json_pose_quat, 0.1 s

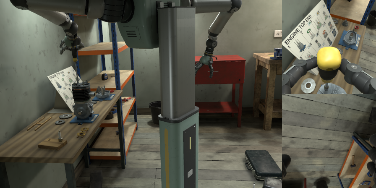R 94 -634 202, 26 5 -96, 62 76 21, 117, tips 0 -68 145, 23 67 147, 0 67 147, -23 67 147. L 589 76 453, 68 -50 -54, -61 -80 -3, 26, tips 0 22 144, 23 -78 145, 0 -22 146, -23 -78 145. Base. Camera -784 1033 596, 64 -72 -27, -76 -65 -5
{"right": {"position": [0.094, -0.634, 0.202], "rotation": [0.117, 0.340, 0.931, 0.070], "gripper": 0.117, "thumb": [0.000, -0.068, 0.145], "index": [0.023, 0.067, 0.147], "middle": [0.000, 0.067, 0.147], "ring": [-0.023, 0.067, 0.147]}, "left": {"position": [0.589, 0.076, 0.453], "rotation": [0.142, 0.829, -0.287, 0.459], "gripper": 0.026, "thumb": [0.000, 0.022, 0.144], "index": [0.023, -0.078, 0.145], "middle": [0.000, -0.022, 0.146], "ring": [-0.023, -0.078, 0.145]}, "base": [0.000, 0.000, 0.000]}

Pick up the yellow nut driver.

{"right": {"gripper": 0.118, "thumb": [0.000, -0.069, 0.145], "index": [0.023, 0.066, 0.147], "ring": [-0.023, 0.066, 0.147]}, "left": {"position": [0.589, 0.076, 0.452], "gripper": 0.011, "thumb": [0.000, -0.002, 0.133], "middle": [0.000, 0.019, 0.125]}}
